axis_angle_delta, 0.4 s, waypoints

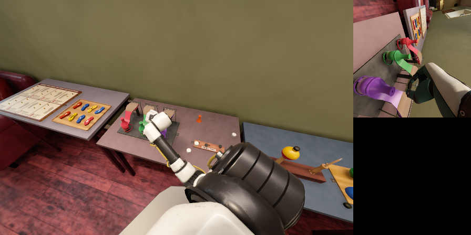R 507 -328 189, 29 -60 -74, 90 44 0, 8, tips 15 31 124, 16 63 125, 7 45 63, -10 43 56, -22 41 51. Base. Head -44 46. Camera 50 -59 758, 50 -48 -73, -69 -72 0

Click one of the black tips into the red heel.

position: 13.2 9.3 0.6; rotation: 0.02 0.00 1.00 23.4; gripper: 0.0; thumb: 0.1 1.1 -0.3; index: 0.1 -1.1 -0.3; middle: 0.0 0.0 0.0; ring: 0.0 -0.1 0.1; little: 0.0 0.0 0.0
base: 0.0 0.0 0.0
head: 0.1 0.0
